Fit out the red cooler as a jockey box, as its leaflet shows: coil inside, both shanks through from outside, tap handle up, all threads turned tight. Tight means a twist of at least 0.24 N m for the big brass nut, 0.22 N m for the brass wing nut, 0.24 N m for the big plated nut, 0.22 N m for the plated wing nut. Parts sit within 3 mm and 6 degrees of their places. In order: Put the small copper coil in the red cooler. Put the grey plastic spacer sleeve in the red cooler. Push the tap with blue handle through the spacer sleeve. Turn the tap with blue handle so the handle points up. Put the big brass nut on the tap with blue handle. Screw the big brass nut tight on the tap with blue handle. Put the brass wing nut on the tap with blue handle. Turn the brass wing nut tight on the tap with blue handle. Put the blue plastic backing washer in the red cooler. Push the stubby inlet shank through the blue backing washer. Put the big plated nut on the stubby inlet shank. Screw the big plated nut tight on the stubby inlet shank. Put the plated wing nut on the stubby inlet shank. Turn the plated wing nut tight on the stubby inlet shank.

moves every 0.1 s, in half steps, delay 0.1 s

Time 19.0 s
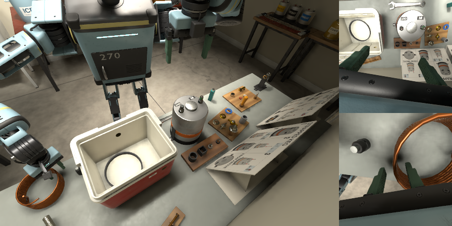C549 R389690319500600501444501417044e336603365 L518573368499600499595501532110e559554423

R500512500
hold
hold
R500500500500498500460
R500500500500498500460
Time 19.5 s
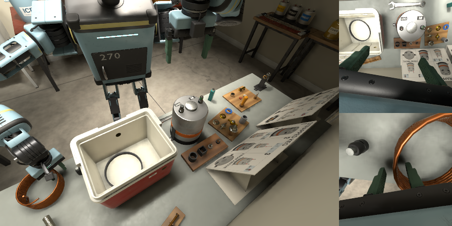C549 R389693319500600501444501417043e337604364 L518573368499600499595501532110e559554423

R500500500500500500463
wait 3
R500500500
hold
hold
R500484500
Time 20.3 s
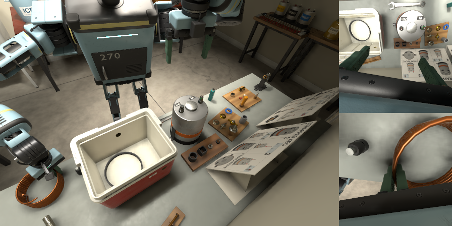C549 R389693319500600500445500417007e337604364 L518573368499600499595501532110e559554423

R500464500
R502434497497502500500
R504410501
R512388501496504502500
R518378503499508502500e492452501
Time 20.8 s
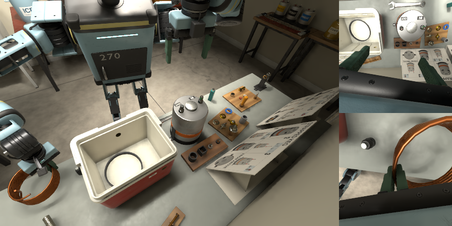C549 R389678319501600501444502417007e334600365 L518573368499600499595501532110e559554423

R523372502499510502500e496450499
R523370502498510503500e504454495
R522372504498508503500e506458495
R528370503497510500500e514452491
R541380506497512500500
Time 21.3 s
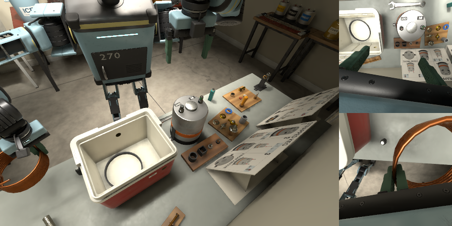C549 R395644320501600501436501423007e333588365 L518573368499600499595501532110e559554423

R558388509498514503500
R583410512498516503500
R606434515496518502500e578462463
R618464516496518502500e590468463
R624484515498518503500e598478466
